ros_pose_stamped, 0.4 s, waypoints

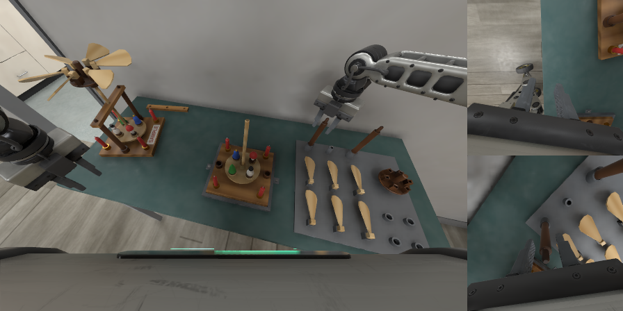R 485 -304 939, 0 0 -100, -71 -71 1, 38. L 270 360 982, 0 0 -100, 89 -46 0, 34. Base. Head 0 57. Camera 110 0 1333, 55 0 -84, 0 -100 0
right_pose: {position: {x: 0.4851, y: -0.3036, z: 0.9395}, orientation: {x: 0.924, y: -0.383, z: -0.001, w: 0.003}}
right_gripper: {position: 0.0379}
left_pose: {position: {x: 0.2702, y: 0.3597, z: 0.9816}, orientation: {x: -0.855, y: -0.519, z: -0.001, w: 0.001}}
left_gripper: {position: 0.0336}
base: {forward: 0.0000, left: 0.0000, turn_left: 0.000}
head: {pan: 0.001, tilt: 0.994}

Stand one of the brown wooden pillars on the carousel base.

right_pose: {position: {x: 0.4852, y: -0.3036, z: 0.9434}, orientation: {x: 0.924, y: -0.383, z: -0.001, w: 0.003}}
right_gripper: {position: 0.0000}
left_pose: {position: {x: 0.2704, y: 0.3597, z: 0.9814}, orientation: {x: -0.855, y: -0.519, z: -0.001, w: 0.001}}
base: {forward: -0.0002, left: 0.0000, turn_left: 0.000}
